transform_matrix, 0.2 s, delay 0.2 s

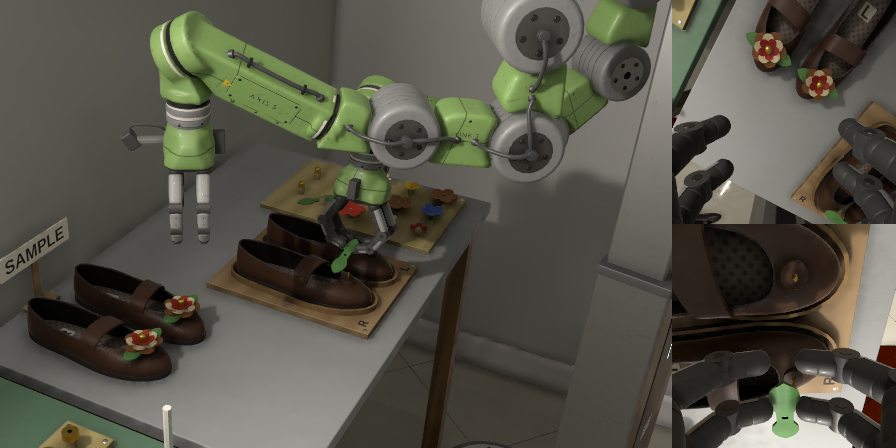R 332 184 85, -3 18 -98, -99 -16 0, 15, tips 18 -16 130, 18 15 130, -18 15 131, -18 -16 131. L 430 481 240, 0 0 -100, 67 -75 0, 77, tips 18 47 147, 18 -47 147, -18 -47 147, -18 47 147. Base. Camera -336 1298 883, 46 -73 -50, -82 -56 6
right matrix: 0.159 -0.987 -0.030 0.332 -0.970 -0.162 0.179 0.184 -0.181 0.001 -0.983 0.085; gripper: 0.015; thumb: 0.018 -0.016 0.130; index: 0.018 0.015 0.130; middle: -0.018 0.015 0.131; ring: -0.018 -0.016 0.131
left matrix: 0.745 0.667 0.000 0.430 0.667 -0.745 0.002 0.481 0.001 -0.001 -1.000 0.240; gripper: 0.077; thumb: 0.018 0.047 0.147; index: 0.018 -0.047 0.147; middle: -0.018 -0.047 0.147; ring: -0.018 0.047 0.147
base: 0.000 0.000 0.000

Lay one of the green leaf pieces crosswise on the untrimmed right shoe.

right matrix: 0.138 -0.989 -0.058 0.323 -0.921 -0.150 0.359 0.185 -0.364 0.004 -0.932 0.057; middle: -0.018 0.013 0.129; ring: -0.018 -0.012 0.129
left matrix: 0.745 0.667 0.000 0.430 0.667 -0.745 0.003 0.480 0.002 -0.002 -1.000 0.240; gripper: 0.078; ring: -0.018 0.046 0.147
